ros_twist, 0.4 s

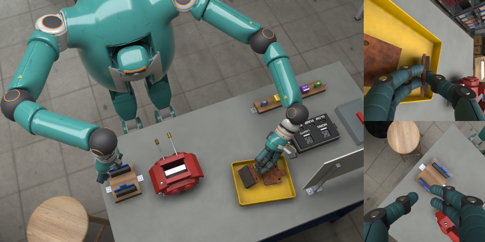R 512 -191 1063, -7 -14 -99, -72 69 -5, 18, tips 0 -18 145, 12 17 147, -12 17 147. L 630 292 917, 36 -64 -69, 1 -73 68, 0, tips 0 7 145, 12 -8 145, -12 -9 146. Base. Camera 964 -56 2128, -45 11 -89, 33 94 -5

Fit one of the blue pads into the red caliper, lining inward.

right_twist: {linear: {x: 0.011, y: 0.023, z: -0.016}, angular: {x: -0.15, y: 0.14, z: 0.65}}
right_gripper: {position: 0.018}
right_thumb: {thumb_x: 0.000, thumb_y: 0.000, thumb_z: 0.000}
right_index: {index_x: 0.000, index_y: 0.000, index_z: 0.000}
right_middle: {middle_x: 0.000, middle_y: 0.000, middle_z: 0.000}
left_twist: {linear: {x: -0.002, y: 0.000, z: -0.035}, angular: {x: 0.00, y: 0.00, z: 0.00}}
left_gripper: {position: 0.000}
left_thumb: {thumb_x: 0.000, thumb_y: 0.000, thumb_z: 0.000}
left_index: {index_x: 0.000, index_y: 0.000, index_z: 0.000}
left_middle: {middle_x: 0.000, middle_y: 0.000, middle_z: 0.000}
cmd_vel: {linear: {x: 0.000, y: 0.000}, angular: {z: 0.000}}
